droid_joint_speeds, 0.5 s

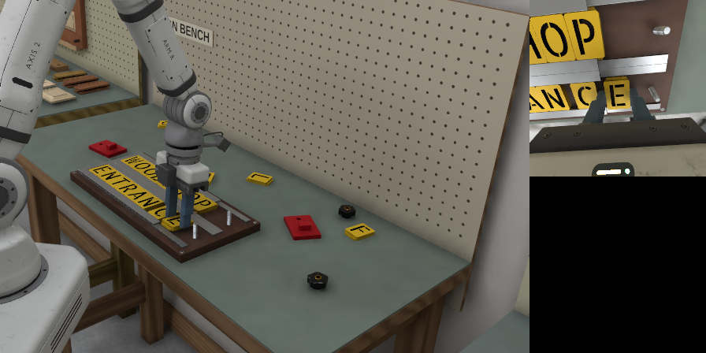R joints 42 21 132 0 32 1, 327 -237 40, -7 7 -100, -67 -74 0, 37. Torso joints 499. Base. Camera -721 -470 651, 90 6 -43, 9 -99 6

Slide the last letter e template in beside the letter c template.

[0.00, -0.06, 0.14, 0.02, -0.29, -0.02, 0.53, 0.000, 0.000, 0.000, 0.000]
